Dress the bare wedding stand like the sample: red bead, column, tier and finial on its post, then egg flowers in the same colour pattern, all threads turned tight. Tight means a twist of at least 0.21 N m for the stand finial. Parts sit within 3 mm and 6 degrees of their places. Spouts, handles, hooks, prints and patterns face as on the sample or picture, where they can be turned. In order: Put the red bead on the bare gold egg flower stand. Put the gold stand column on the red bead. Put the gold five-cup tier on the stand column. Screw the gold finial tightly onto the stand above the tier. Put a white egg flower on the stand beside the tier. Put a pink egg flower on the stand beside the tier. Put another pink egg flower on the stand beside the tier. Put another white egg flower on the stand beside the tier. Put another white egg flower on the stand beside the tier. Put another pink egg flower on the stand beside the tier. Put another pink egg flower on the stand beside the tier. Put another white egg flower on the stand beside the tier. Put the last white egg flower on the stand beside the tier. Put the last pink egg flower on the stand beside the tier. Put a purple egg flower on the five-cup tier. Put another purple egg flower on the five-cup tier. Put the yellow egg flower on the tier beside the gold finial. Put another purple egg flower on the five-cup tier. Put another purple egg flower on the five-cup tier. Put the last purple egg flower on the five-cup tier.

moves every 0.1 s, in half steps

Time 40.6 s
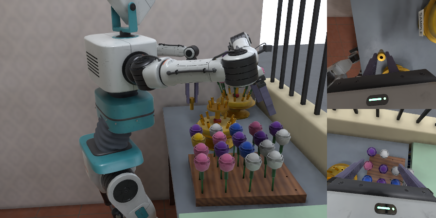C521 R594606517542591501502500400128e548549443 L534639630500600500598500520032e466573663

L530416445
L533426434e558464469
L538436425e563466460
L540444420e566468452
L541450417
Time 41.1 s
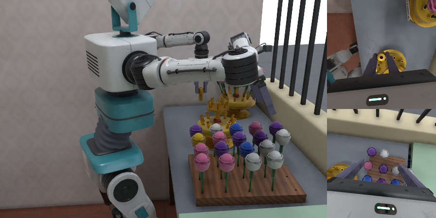C521 R594606517542591501502500400128e549549443 L545621610499600500598501520032e482564654

L543450416
L544450414
L542452415
L541454417
L538472425
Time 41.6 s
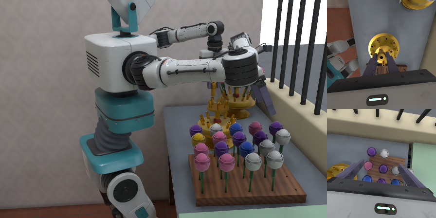C521 R594606517542591501502500400128e548549443 L556608587499600500598501520032e498557634

L532496437
L519518465
L507530490
L501522502
hold
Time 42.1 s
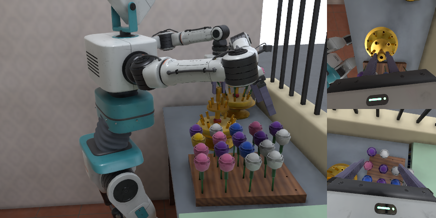C521 R594606517542591501502500400128e548549443 L560612580500600500598500520032e503558627

hold
hold
hold
L500502500
L500506500
L498510501
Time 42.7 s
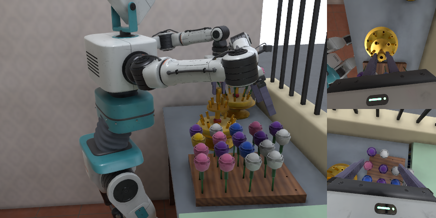C521 R594606517542591501502500400128e548549443 L560613580500600500598500520032e502559627

L498510501
L500508500e497496503
L500508500
L500508500
L500508500
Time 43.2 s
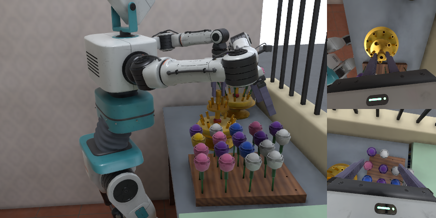C521 R594606517542591501502500400128e548549443 L560616580500600500598500520032e502559627

L500508500
L500508500
L500508500
L500508500
hold
hold
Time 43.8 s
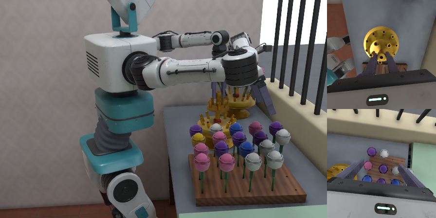C521 R594606517542591501502500400128e548549443 L560618580500600500598500520032e502560627

L498504501502546499500
L498504501502590499500
L500504500502604499500
L500504500502608499500
L500504500500608500500e497496503
